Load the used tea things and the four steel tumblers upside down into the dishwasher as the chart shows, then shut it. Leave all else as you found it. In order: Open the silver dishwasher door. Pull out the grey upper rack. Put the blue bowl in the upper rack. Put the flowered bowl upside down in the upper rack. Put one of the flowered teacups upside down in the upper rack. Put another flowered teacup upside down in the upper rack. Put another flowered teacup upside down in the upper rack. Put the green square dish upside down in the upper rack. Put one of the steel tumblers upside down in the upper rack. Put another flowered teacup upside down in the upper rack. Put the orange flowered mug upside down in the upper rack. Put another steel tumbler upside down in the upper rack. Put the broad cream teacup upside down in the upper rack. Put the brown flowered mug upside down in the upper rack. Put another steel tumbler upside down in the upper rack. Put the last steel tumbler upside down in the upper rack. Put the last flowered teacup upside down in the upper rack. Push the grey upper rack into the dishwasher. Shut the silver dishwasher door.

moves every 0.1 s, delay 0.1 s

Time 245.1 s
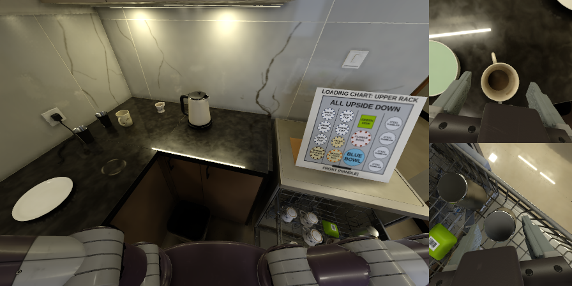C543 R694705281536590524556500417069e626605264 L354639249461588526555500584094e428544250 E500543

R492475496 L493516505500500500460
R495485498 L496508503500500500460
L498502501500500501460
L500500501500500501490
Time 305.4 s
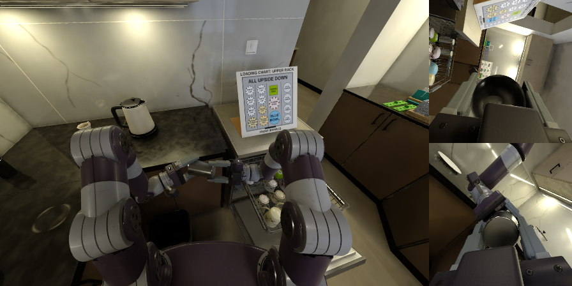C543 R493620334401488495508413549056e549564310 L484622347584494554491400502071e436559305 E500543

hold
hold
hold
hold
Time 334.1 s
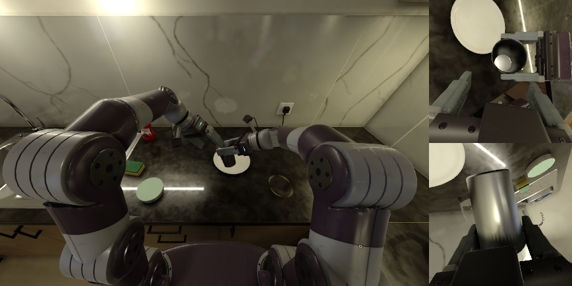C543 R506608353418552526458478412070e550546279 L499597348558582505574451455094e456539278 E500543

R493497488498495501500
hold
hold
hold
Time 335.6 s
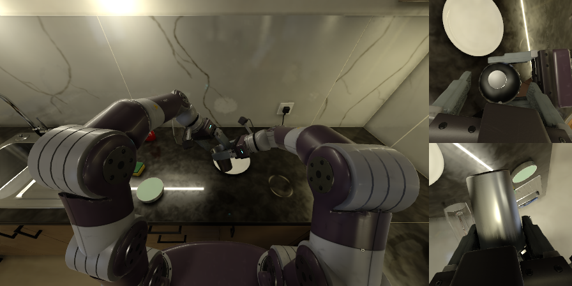C543 R503608348416551518465475410070e549545278 L506603349556582505575451456094e459540281 E500543

L510514499
L505507499
L501502499
L500499499
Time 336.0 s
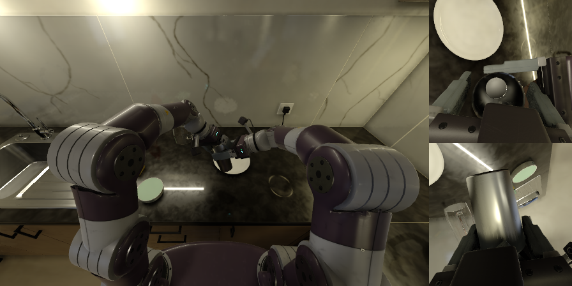C543 R503607348416551518465475410070e549545278 L511609350557582505575451455094e460542283 E500543

L500499499500500500460
L500498499500500500460
L500499499500500500460
L500498499500500500490
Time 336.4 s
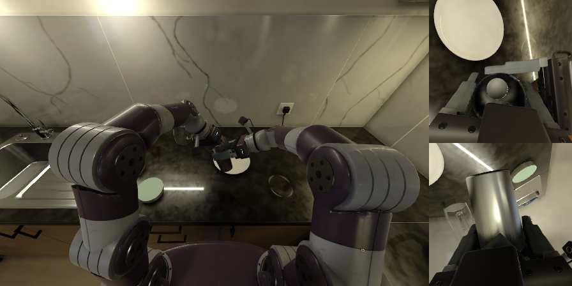C543 R503607348416551518465475410070e549545278 L511609350556582505575451455072e461542284 E500543

L500499498500500500490
L500499498500500500490
hold
L500498499
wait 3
R499500498500500500524
hold
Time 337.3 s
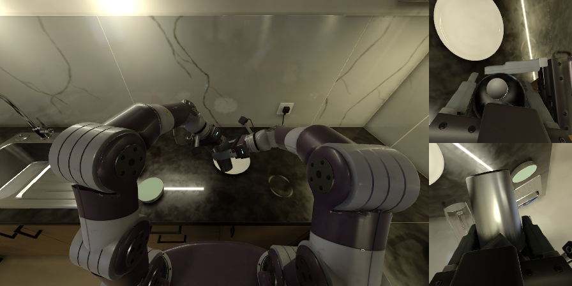C543 R503607348416551518465475410070e549545278 L511609350556582505575451455072e461542284 E500543

hold
hold
R513491496499500500500 L498498498
R535478491496502501500e508490491 L496494498e499500498
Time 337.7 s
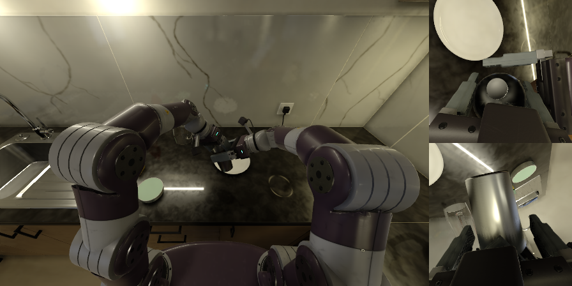C543 R503608348416551518465475410094e549545278 L511609350556582505575451455072e461542284 E500543

R543476487489506504500 L495491498e497499495
R533486486480511507500 L494490498501500499500e497498495
R519496489473515508500 L495492499502500498500e497498495
R510501491471516508500 L496497500502500496500e497499496
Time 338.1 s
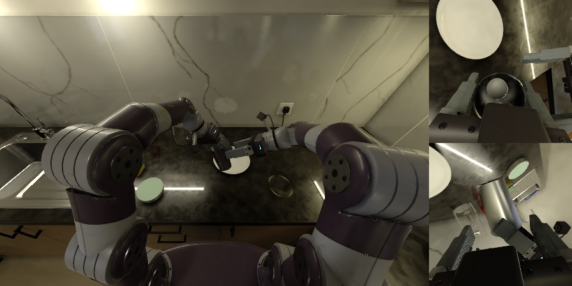C543 R517600344415549518459459419094e552542274 L509606350557582506575451455072e459541282 E500543

R506504491470515509500 L498500500502500495500e497499498
R504506491471515509500 L499501499503501495500
R503506491470515509500 L500502499503501495500
R502506492470514508500 L500502499503500495500
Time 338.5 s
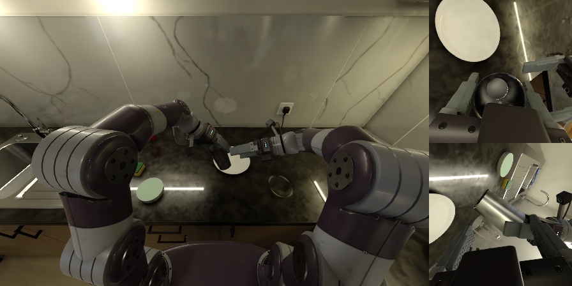C543 R521602341413546518452425455094e553542274 L508606350562578508571448453071e458541281 E500543

R502506493471514508497 L500502499503500495500
R502506492470514509500 L500502499503501495500
R502505492470514509496 L499501499503501495500
R502506493470513509500 L499501499503501496500
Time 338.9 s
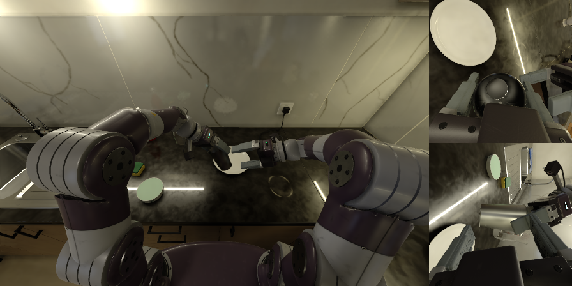C543 R522605338411542517458409502094e554542275 L508608350568573511567445450071e458541281 E500543

R502506493470513509500 L499502498503501496500
R502506493470513509500 L500502498503501495500
R502505493470512509500 L499501498503500495500
R502505493470512509500 L499501498503500495500
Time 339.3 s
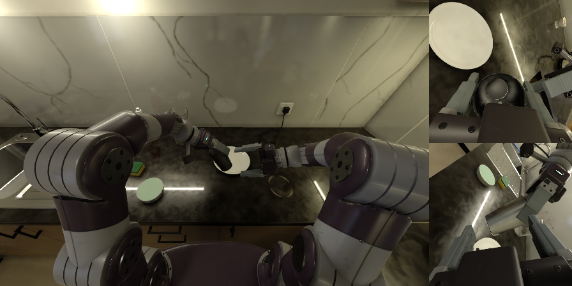C543 R523608335409537518475416549090e556542276 L508609350573568513563443447071e457541280 E500543

R502505494470512509497 L499502498503501495500
R502506494470512510500 L499502498503501495500
R501506494470511510500 L499502498503501496500
R501506494469510510500 L499501498503500496500
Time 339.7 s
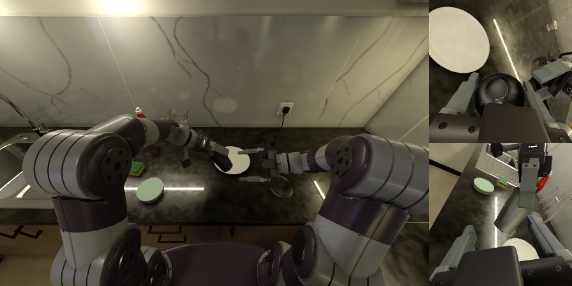C543 R524610333407532519498444583087e558543279 L508610349577562515558441444072e456542281 E500543

R502505494469510510500 L499501498503500495500
R502505494469510510500 L498502497503501495500
R502505495469510511497 L498502497504501495500
R502506495470509511500 L498501497504501495500
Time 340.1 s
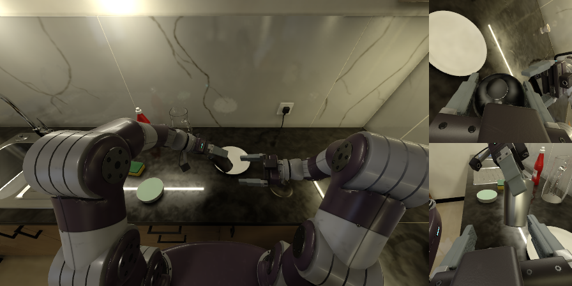C543 R525613331406527520517488598087e560544281 L508611349581556517553440440072e455542281 E500543

R502506495470509511500 L499501497503501496500
R502505496469509511500 L499502497503501496500
R502505496469508511500e504502503 L498502497503500495500e498499505
R502505496469508512500e508506509 L498501497504500495500e499499504
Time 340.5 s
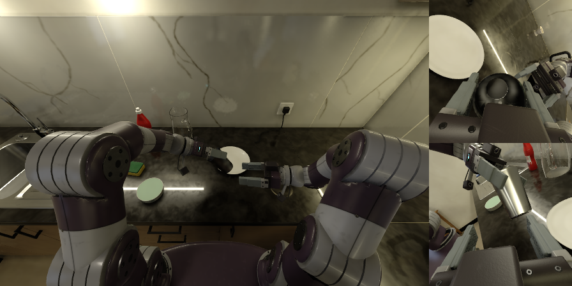C543 R526616329405521522529535589084e563546284 L507612348585550518549440437072e455543282 E500543

R502505497470507512500 L498501496504501496500
R503505497470507512500 L498502496504501496500
R503505497469507513500 L498502497503501495500
R502505497469507513500 L497501496503501495500
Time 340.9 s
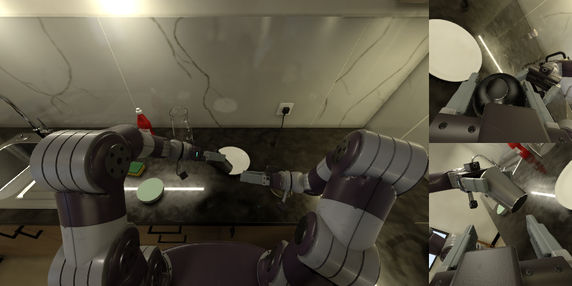C543 R527619328404515525527575560084e567549288 L506614347588543520544441433072e454544283 E500543

R502505498469506513500 L497501496504500496500
R503505498470505514500 L498501496504500496500
R503506498470505514500 L498502495504501496500
R504506498469505515500 L497502495504501496500
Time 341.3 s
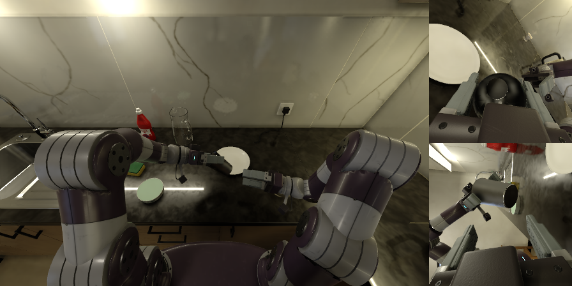C543 R528621328405509528516596523084e572552292 L506614346590537522541442430072e453545285 E500543

R504505499469505515500 L497502496504501495500
R504505499470505515500 L497501495504501495500
R504505499471504515500 L497501495504501496500
R504505499471503516500 L497502495504501496500
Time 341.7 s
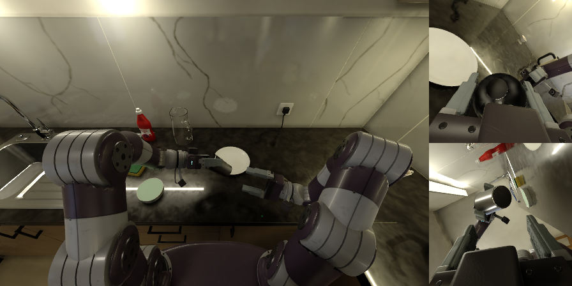C543 R530624327406502534492596473084e577556296 L504615344593529523535443425072e452546287 E500543

R504505500470503516500 L497501495503501496500
R503505500470503517500 L497502495503500496500
R494504504474503515500 L497502494503500496500
R478502511480502512500 L497501495504501497500
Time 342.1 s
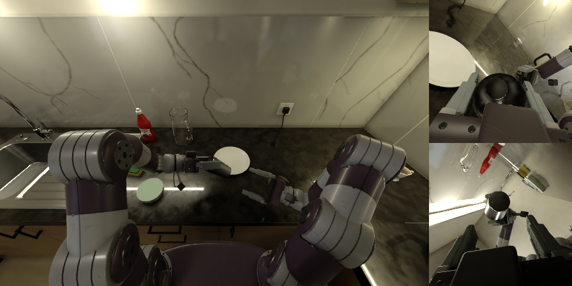C543 R532627328408495539470571436084e582561299 L503617342595522523532445422072e451548289 E500543

R474500512487501508500 L497500497503501498500
R484499506
L500499498
R501499498500500500500
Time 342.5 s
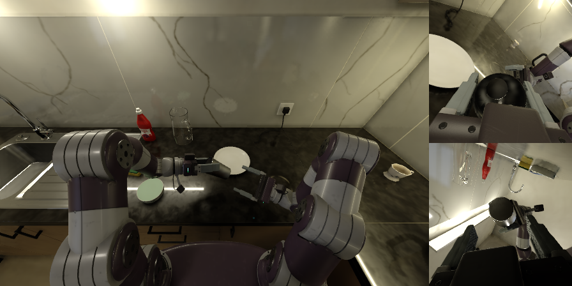C543 R524627332409492542461551424084e577564305 L503617341596518523529447420072e450549290 E500543

hold
hold
R499499500
hold
